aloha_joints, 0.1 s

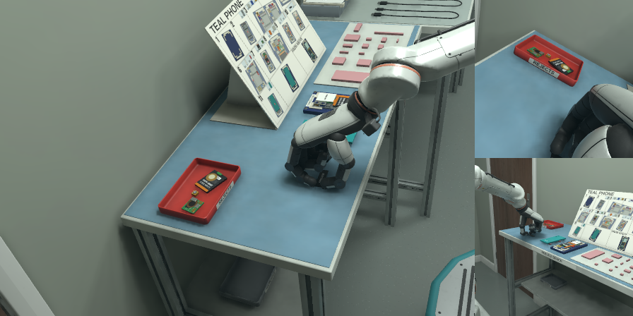R joints -28 -5 111 -26 44 28, 557 259 -5, 0 17 -99, 100 1 0, 0, tips 24 51 154, 26 81 156, 9 62 100, -14 57 90, -30 56 81. Torso joints 280. Base. Camera 300 975 710, 41 -66 -63, -90 -41 -15
[-0.486, -0.090, 1.935, -0.457, 0.776, 0.487, 0.00, 0.024, 0.051, 0.154, 0.026, 0.081, 0.156, 0.009, 0.062, 0.100, -0.014, 0.057, 0.090, -0.030, 0.056, 0.081, 0.280, 0.000, 0.000, 0.000]

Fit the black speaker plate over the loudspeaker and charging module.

[-0.483, -0.102, 1.896, -0.455, 0.831, 0.447, 0.00, 0.025, 0.054, 0.153, 0.026, 0.078, 0.155, 0.009, 0.062, 0.096, -0.014, 0.058, 0.085, -0.030, 0.057, 0.078, 0.281, 0.000, 0.000, 0.000]
